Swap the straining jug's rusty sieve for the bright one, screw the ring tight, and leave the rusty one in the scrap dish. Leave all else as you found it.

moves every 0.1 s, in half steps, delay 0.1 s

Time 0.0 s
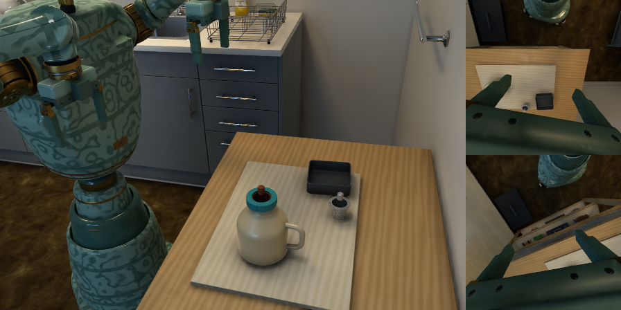C533 R415608446500600500549500587110e354558408 L483586496500600500550501587110e483546566

hold
B501500500
B504499499
R500500500 L500500500 B507499499
B511498498
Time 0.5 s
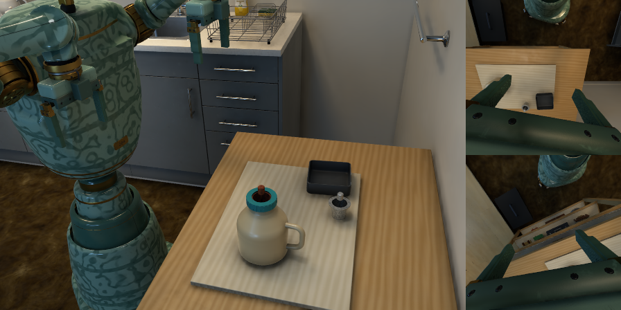C533 R415608445500600500550500587110e354558407 L484586495500600500550501587110e483546566

B515497498
B518496498
B521496497
B523496496
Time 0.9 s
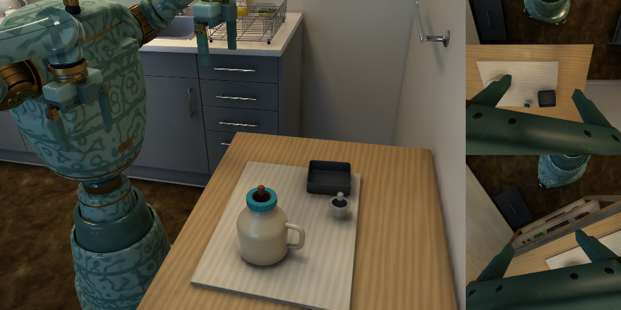C533 R419608441500600500550500587110e358558404 L488586491500600500550501586110e488546561

B525496496
B527495497
B528495496
B527495496
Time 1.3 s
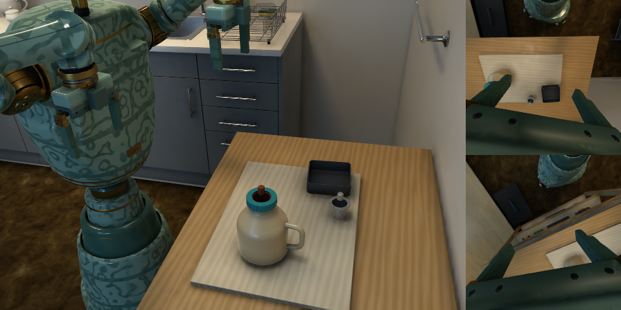C533 R427608433500600500551500586110e364558397 L496586482500600500551501586110e496546554

B527495496
B526495496
B525495496
B524496497
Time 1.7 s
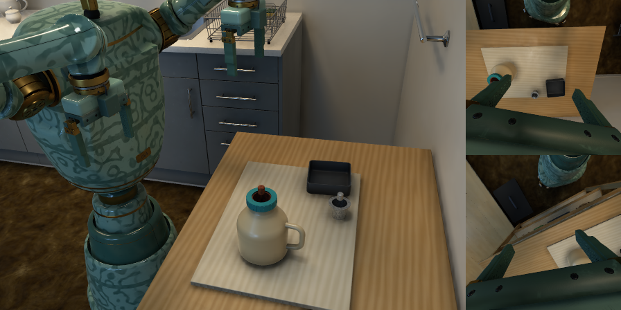C533 R434608426500600500552500586110e371558390 L503586474499600500552501585110e505546545

B521496497
B518497497
B515497498
B512498499
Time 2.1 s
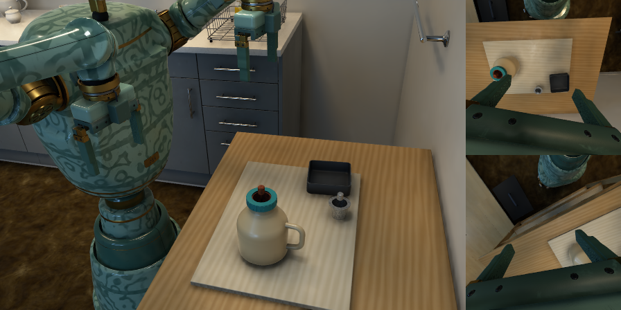C533 R440608419500600500553500585110e377558384 L510586466499600500553500585110e512546538

B508498499
hold
hold
hold
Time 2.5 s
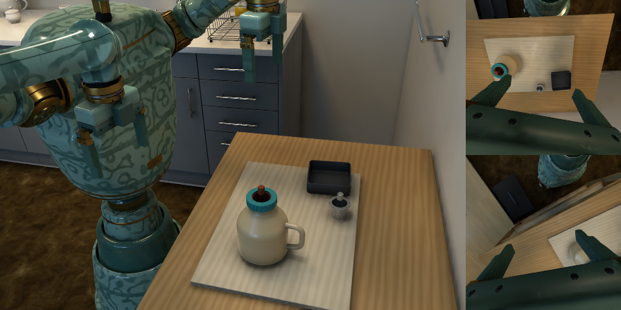C533 R442608417500600500553500585110e379558382 L512586464499600500553500585110e515546535

hold
hold
hold
hold
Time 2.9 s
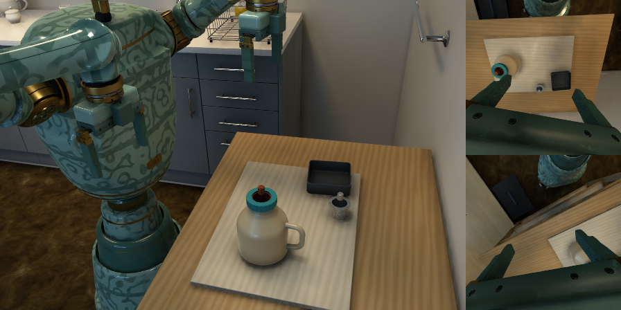C533 R442608417500600500553500585110e379558382 L512586464499600500553500585110e514546535

L499500502500502500500
L508508509498514493500
L518516518498530487500
L527524527495546482500
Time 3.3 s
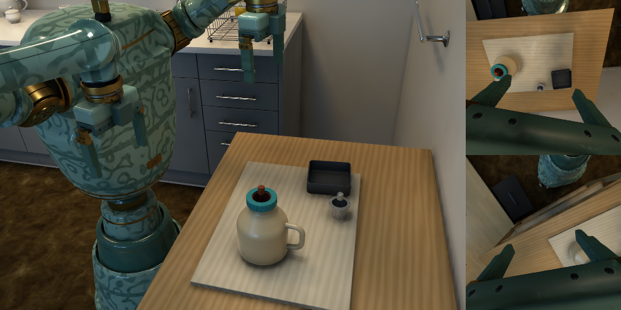C533 R442608417500600500553500585110e379558382 L513587465501600499556500583110e515547536

L533530529495558475500
L534534527496566472500
L533534523497570468500
L529532515500570466500e533572529
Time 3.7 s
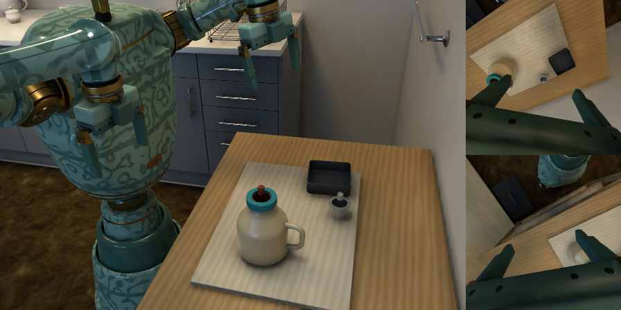C533 R442608417500600500553500585110e379558382 L520594471518598491586488550110e522555543

R500500500500504500500 L524532509500572466500e530574524
R508498500500524500500 L520532502502570465500e523572522
R518496501500548500500 L517530499503568463500e519574520
R529494502500572500500 L512526493503568463500
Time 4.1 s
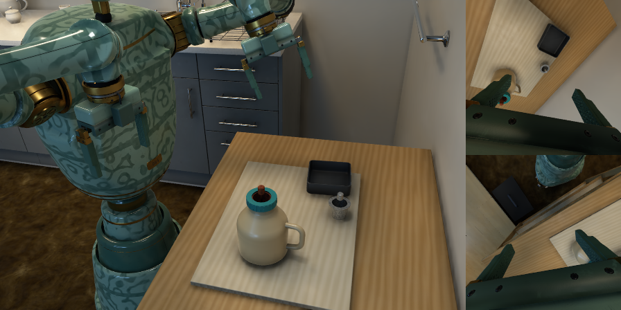C533 R443608417500600500562500578110e379558382 L525600472535591478594465503110e528570549

R537496503500592500497 L507526490505568462500
R543496503500606500500 L503524484506568460500
R543498503500612500500 L499524481506566458500
R543498503501618498500e540490506 L493522475505566456500e497588503
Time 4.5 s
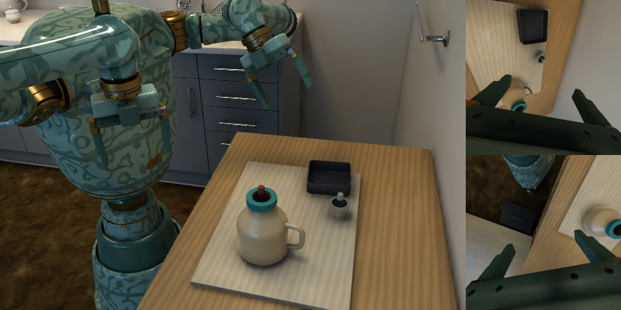C533 R451607417499600500597501523107e387556382 L527606469544581461571442459110e530585552

R545500503501616498497 L490520472505564456500e492586500
R543502503500616500500 L484522470506562452500
R546504501500618500500 L481522467507562450500
R546504501498618499500 L478522464506560447500
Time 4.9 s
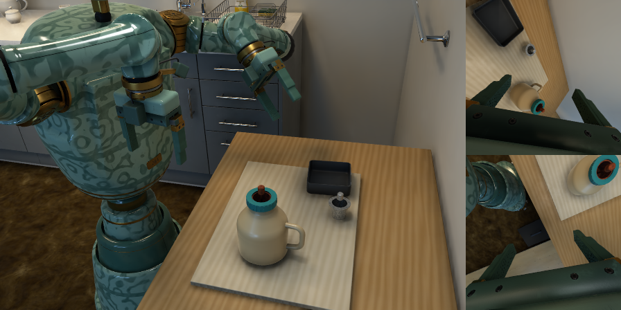C533 R460608418499600500582501443104e395554383 L524610464547568443524429434110e529603552

R545506503499618498497 L472522460506558447500
R545508503501618498500 L467526459505558443500
R543510503501616498500 L465526456503554442500
R543512503500618500500e539502510 L462532453504552439500
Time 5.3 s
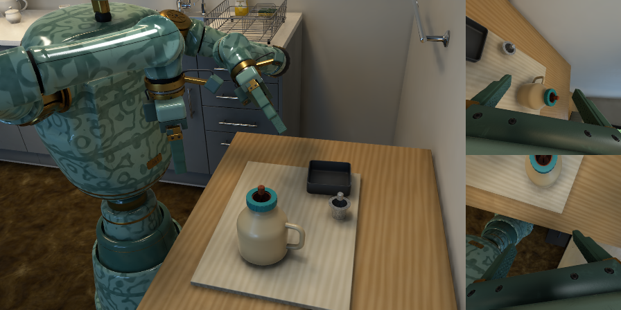C533 R470609418500600500512500401101e404555384 L519615455543553427468433433110e526614554

R543512503500616500497 L458536454503548436500
R546512501500616500500 L452546452503544434500
R546514501501616498500 L448556451504538432500
R546518501501616498500 L449562455505530437500
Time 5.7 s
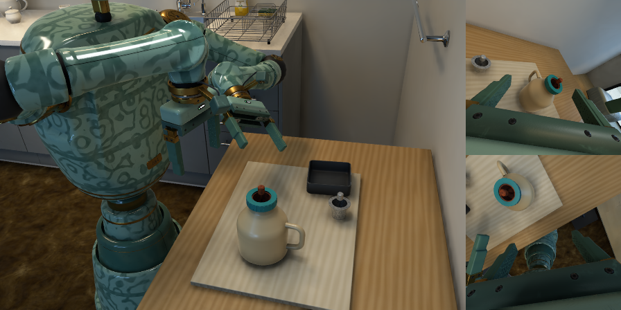C533 R479612418500600500434499425098e413557386 L510624445537537415423461450110e523621554

R543520503500616500497 L449564462507524444500
R545520503500618500500 L458556473506516454500
R545520503500618500500 L468542482505510468500
R545522503500616500500 L482524490503504484500
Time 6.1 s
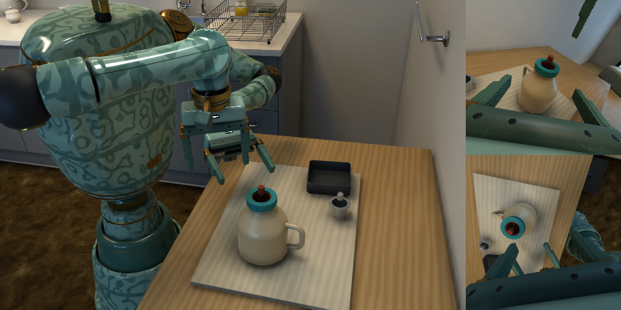C533 R489616419500600500400500498095e422560389 L501636438536527411408495461110e519628548

R545524503500616500497
R546526501500616500500
R543526503501616498500
R541526502501612498500
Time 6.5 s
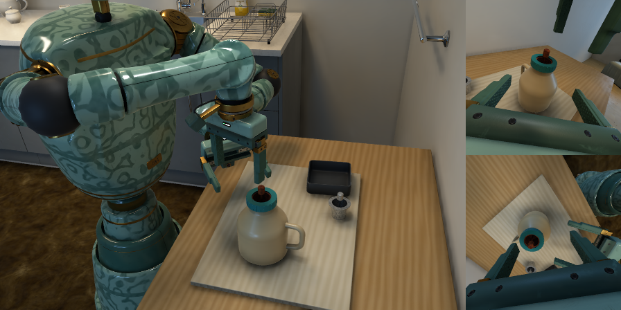C533 R497621419499600500424499566092e430566392 L499638437536526410407500462110e518629546

R539526501500604500500
R533524502500586500500
R525518501500564500497
R512508502501536498497
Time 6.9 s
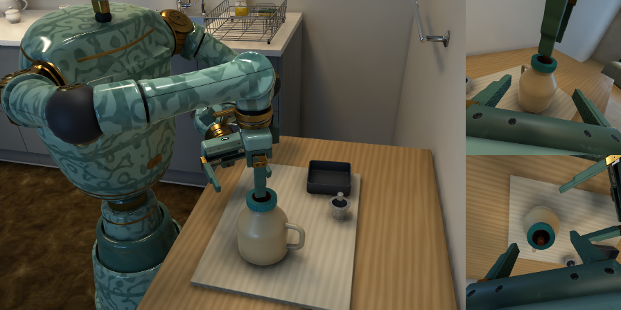C533 R506627419499600500494500600091e437571395 L499638437536526410407499462110e518629546

R504502501
hold
hold
hold
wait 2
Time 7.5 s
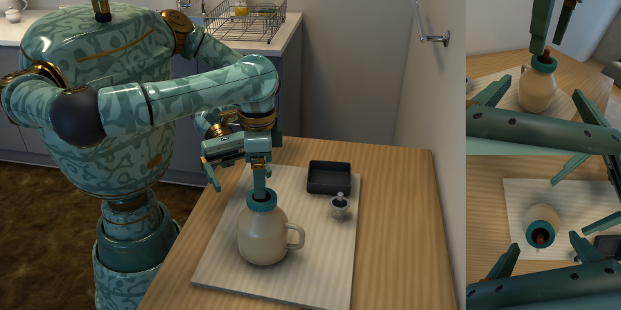C533 R507628419500600500504500600089e438573396 L499638437536526410407499462110e518629546

hold
R498498499
hold
R498498501
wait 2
R500498500500504500500 L503502490
R501500498500506500497 L508508480
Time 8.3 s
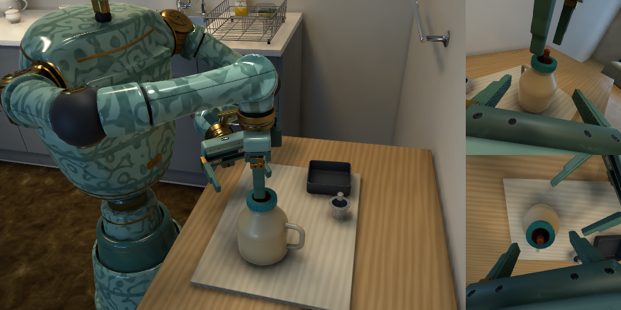C533 R507628420500600500504500600089e438573395 L499638437536526410407499462110e518629547

R501502498500510500500 L518516462
R501504496500514500497 L524522447501500498500
R502504494500518500500 L526524441
R502504494500520500497 L526528441
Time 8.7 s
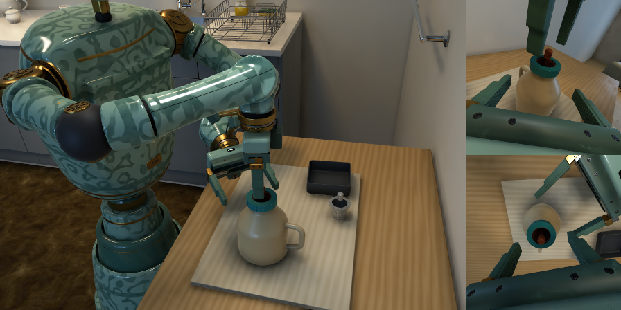C533 R507628419500600500512500599083e439579395 L504642428537526411407500462110e517629542

R501506496498518499500 L523534453
R501510498498518499500 L516538467
R501514498500516500500 L508540481
R500520500500516500497 L503540490
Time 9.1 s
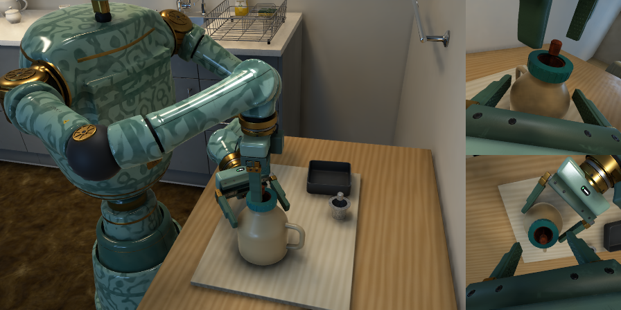C533 R507630418500600500526500597080e440589395 L508649419537526411407500462110e515629535

R501524498500514500500 L499538496
R498528499500514500500 L501534498
R498526499500512500500 L500526500
R499526502500512500500 L498516501
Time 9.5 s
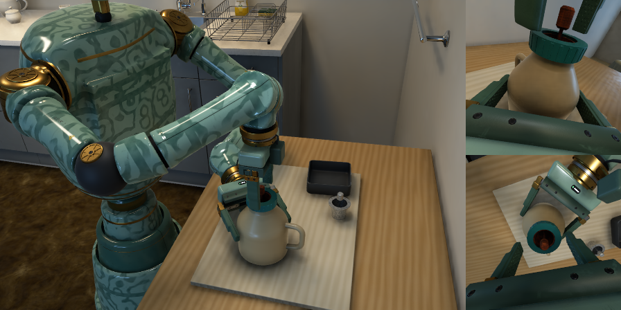C533 R507636418500600500536500593077e441598397 L508657417536526411407500462110e512633534

R500518500 L498506501
R500512500498506499500
hold
hold
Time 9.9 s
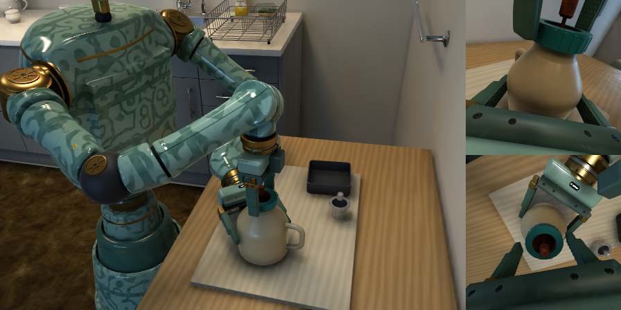C533 R507639418500600499541501591077e441604398 L508659417537526411407500462110e512634534

hold
L500498500500500500483
hold
hold
hold
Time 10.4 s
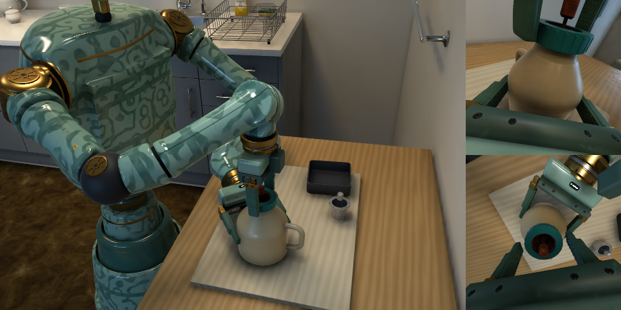C533 R507639418500600499541501591077e441604398 L508659417537526411407500462107e512634534

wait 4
L498498501
hold
hold
R497502503
R496504505502500499470
hold
R498500501
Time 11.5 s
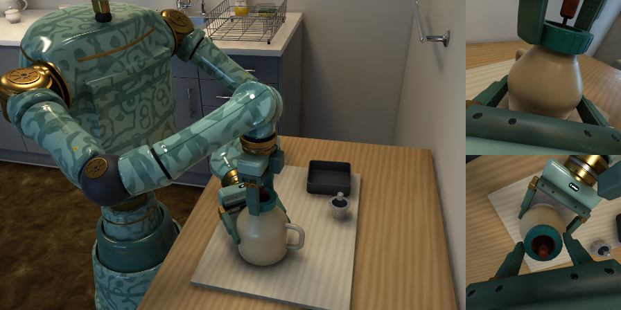C533 R507640418500600500541500591061e440605398 L508658417537526411407500462107e512634534

hold
R498500501500496500500
R498500501500482500500
R498500501500460500500e497476491
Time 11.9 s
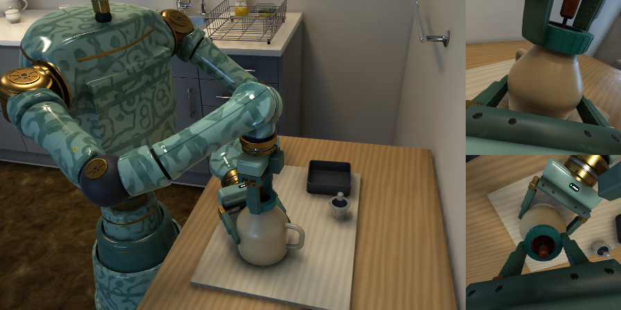C533 R507640418500600500540500592061e440605398 L508658417537526411408500462107e512634534

R497500503500428500500
R497500503498402499500
R497500503498388499500 L498498501500502500500
R498500501498386499500
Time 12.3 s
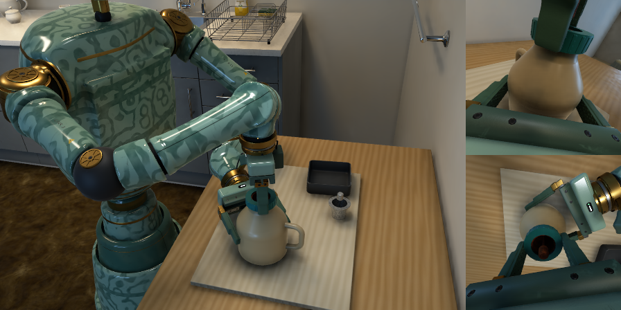C533 R507640418500600500485500599061e440600396 L508658418537525411407500462107e511634534

R499500502498386499500
R499502502498386499500 L500498500
R499502502499386498500
R499502502499386498500
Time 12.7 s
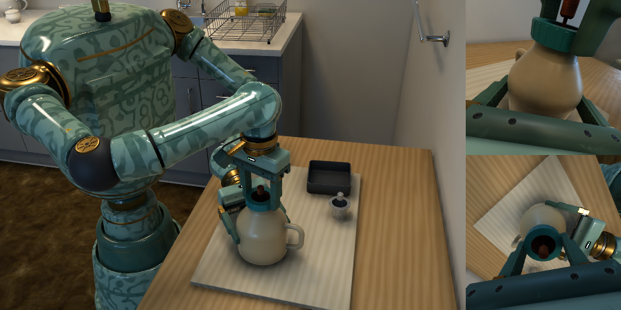C533 R507640418499600501418499557061e439594395 L508658417536526410407500462107e512633534

R499502502497384497500
R499502502499386496500
R499502502499386496500
R499502502499386496500
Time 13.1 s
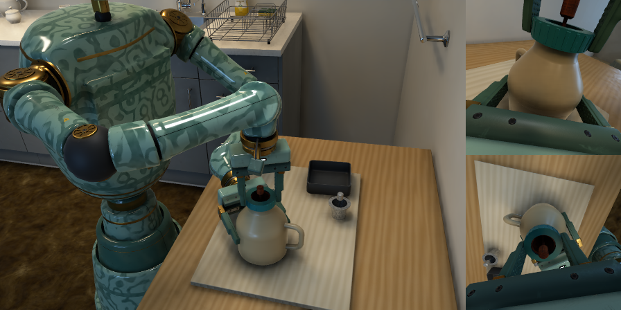C533 R507639418498600500402499479061e439589395 L508658417536526410407501462107e512633534

R501502504499386496500
R501502504501384496500
R501502504501386496500
R501502504504384495500
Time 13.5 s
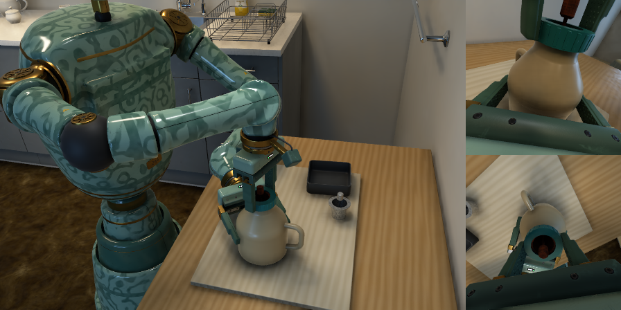C533 R507639418498600499448498415061e439584395 L508658417536526411407500462107e512633534

R501502504504384495500
R501502504505384497500
R498502506504386499500
R498502506504384499500e497498497
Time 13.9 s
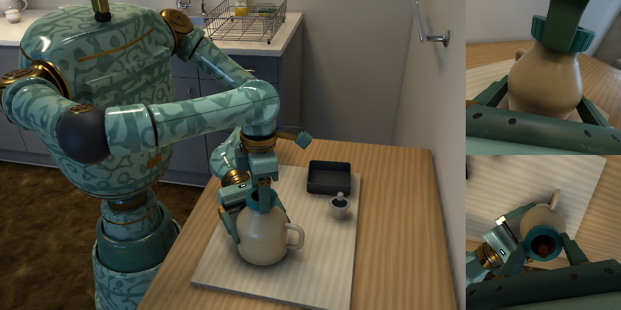C533 R507639418499600498517498401061e439580395 L508658417536526411407500462107e512633534

R498502506504386499500
R498502506504386499500
R498502506504386501500
R498502506502384501500
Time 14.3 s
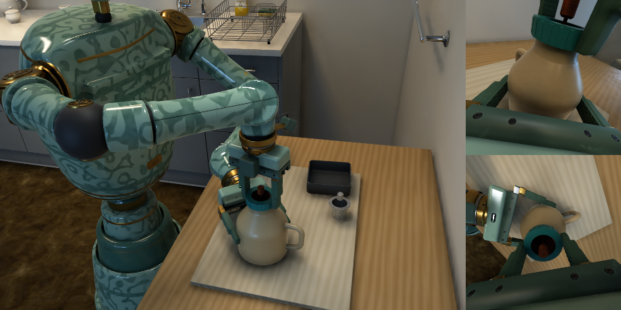C533 R507639418500600499589499453060e438578395 L508659418536526411407500462107e512634534

R498502506502386501500
R498502506502386501500
R498502508502384501500
R496502507500386500500
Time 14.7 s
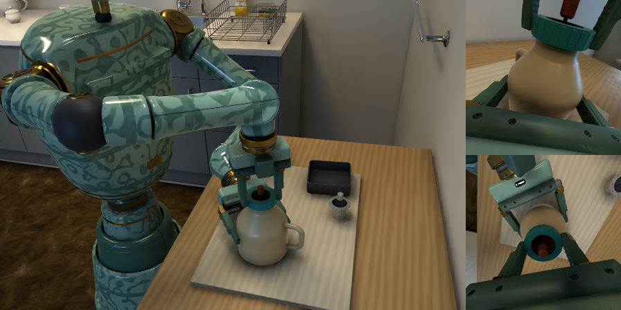C533 R507639418501600500595500533060e438575395 L508658418536526410407500462107e512634534

R496502505500384500500
R496502505500390500500
R498502506500410500500
R498504506500432500500
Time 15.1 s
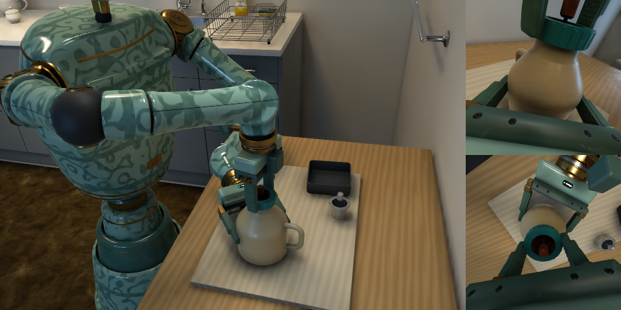C533 R507638418501600500544500590060e438573396 L508658418536526410407500463107e512634534

R496504505500462500500e505490506 L500498500
R496504505502486501500
hold
hold
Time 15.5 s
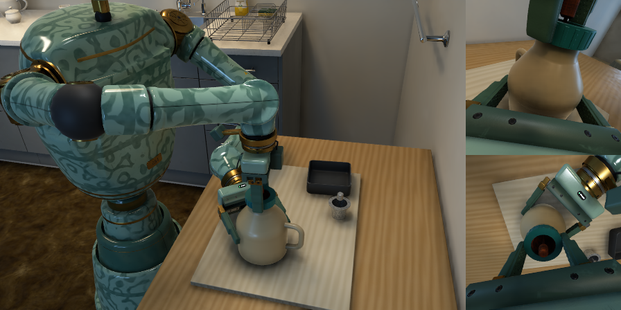C533 R507638418500600500521500598060e439571397 L508658418536526410407500463107e512634534

R500498500500500500500
hold
hold
R498498501
R498498501498500499513
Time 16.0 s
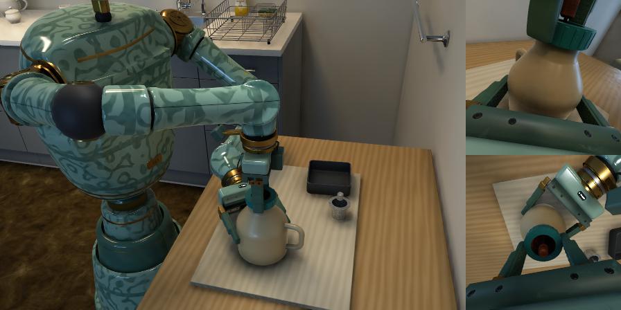C533 R507638418500600500521500598060e439571397 L508658418536526410407500463107e512633534

hold
R499498502500500500500
hold
R499500502500502500500
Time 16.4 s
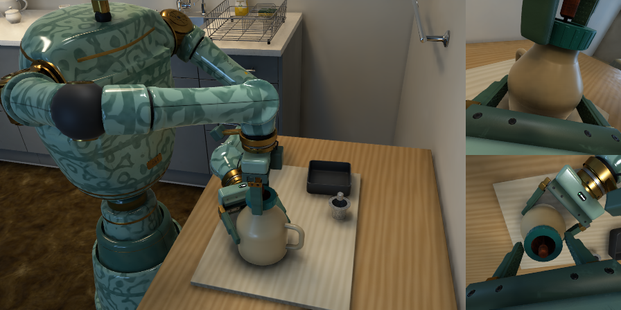C533 R507638418500600500521500598073e439571397 L508659417536526410407500463107e512633534

R498502501500514500500
R497504503500534500500
R497502503502566501500
R499500504502594501500
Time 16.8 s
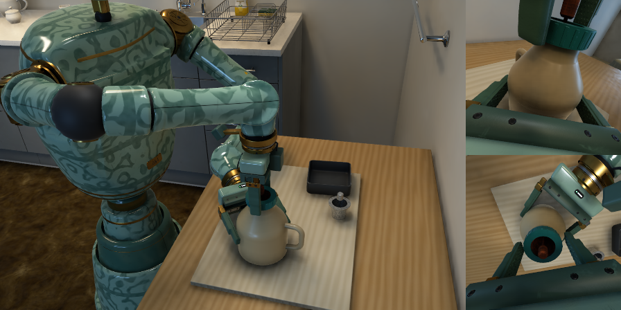C533 R507639418500600500532500595073e439571397 L508659417536526410407500463107e512633534

R499498502500610500500
R499498502499614502500
R498498499499616502500
R498500499502614501500
